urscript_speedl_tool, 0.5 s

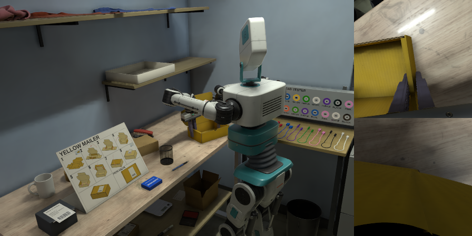R 254 811 1983, -1 100 0, 84 1 54, 9. L 67 811 1861, 9 99 6, -83 11 -54, 14. Base. Camera 850, -2 35 94, 100 5 0

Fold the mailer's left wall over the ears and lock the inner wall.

speedl(in_tool([0.000, 0.000, 0.000, 0.00, 0.00, 0.00]), a=5) # right
rq_move(255) # right
speedl(in_tool([0.000, 0.007, 0.014, -0.57, 0.00, 0.00]), a=5) # left
rq_move(255) # left
set_base([0.000, 0.000, 0.000])
